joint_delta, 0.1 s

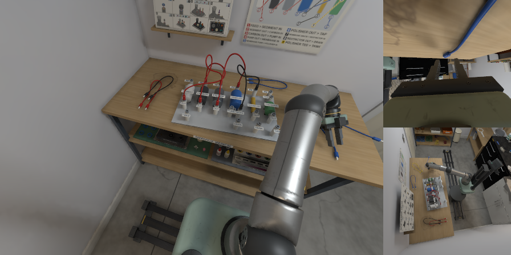R joints 4 67 -36 57 -12 92 -58, 531 -327 843, -69 -42 -59, 52 -86 0, 35. Torso joints 420. Base. Camera 2 173 1423, 56 19 -80, 32 -95 0

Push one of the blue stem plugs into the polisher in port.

R503502498506502495508500 B500500500
